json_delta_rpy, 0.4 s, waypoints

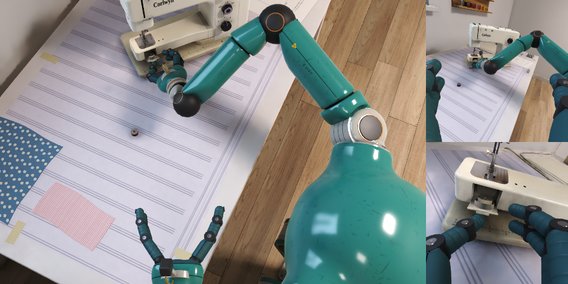R 698 -303 56, 69 -63 -36, -55 -78 31, 28, tips 0 -23 145, 12 22 146, -12 22 147. L 382 170 317, 42 -90 -7, -89 -43 15, 126, tips 0 75 145, 12 -74 147, -12 -74 147. Camera 225 391 1128, 18 -43 -89, -91 -42 2

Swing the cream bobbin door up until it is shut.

{"right": {"position": {"x": 4.9, "y": -3.9, "z": 17.9}, "index": {"index_x": 0.0, "index_y": -0.6, "index_z": 0.1}, "middle": {"middle_x": 0.0, "middle_y": 0.1, "middle_z": 0.0}}, "left": {"position": {"x": 0.1, "y": -0.1, "z": 0.0}}}
